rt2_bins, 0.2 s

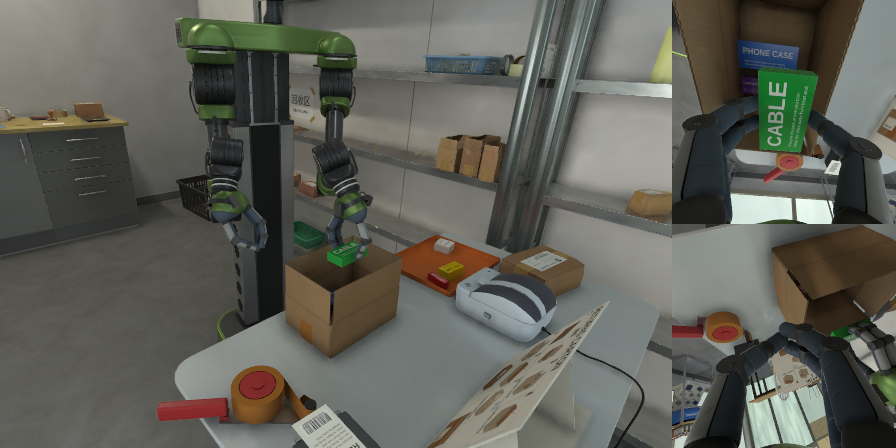R 509 -274 257, 45 38 -81, -20 92 33, 0, tips 0 -4 144, 12 3 146, -12 6 146. L 614 -74 242, 0 1 -100, 98 21 0, 47, tips 0 32 145, 12 -32 146, -12 -32 146. Base. Camera 1298 -577 666, -76 52 -39, 55 84 4

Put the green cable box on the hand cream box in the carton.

0 128 128 128 128 128 128 255 128 128 128 128 128 128 128 128 128 129 108 124 128 128 126 189 128 128 128 128 128 128 128 128 128 128 128 128
